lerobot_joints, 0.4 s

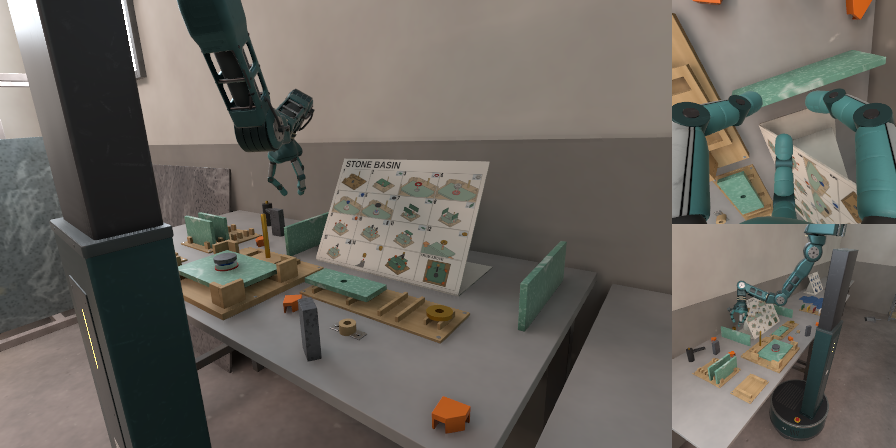R joints -31 24 86 34 -110 79, 441 272 187, 21 2 -98, 77 -62 15, 46, tips 0 -31 152, 27 16 153, -27 16 152. Torso joints 831. Base. Camera -255 -656 383, 65 71 -26, 72 -69 -7
{"j1.pos": -31.4, "j2.pos": 23.7, "j3.pos": 86.4, "j4.pos": 34.3, "j5.pos": -110.4, "j6.pos": 79.0, "grip.pos": 31, "thumb_x.pos": 0.0, "thumb_y.pos": -31.4, "thumb_z.pos": 152.3, "index_x.pos": 27.1, "index_y.pos": 15.7, "index_z.pos": 152.8, "middle_x.pos": -27.0, "middle_y.pos": 15.6, "middle_z.pos": 152.1, "t1.pos": 831.1, "forward.pos": 0.0, "left.pos": 0.0, "turn_left.pos": 0.0}

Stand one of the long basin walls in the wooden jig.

{"j1.pos": -31.3, "j2.pos": 25.1, "j3.pos": 82.7, "j4.pos": 32.1, "j5.pos": -111.2, "j6.pos": 72.1, "grip.pos": 31, "thumb_x.pos": 0.0, "thumb_y.pos": -31.1, "thumb_z.pos": 152.4, "index_x.pos": 27.5, "index_y.pos": 15.4, "index_z.pos": 152.9, "middle_x.pos": -27.2, "middle_y.pos": 15.9, "middle_z.pos": 151.9, "t1.pos": 831.1, "forward.pos": 0.0, "left.pos": 0.0, "turn_left.pos": 0.0}
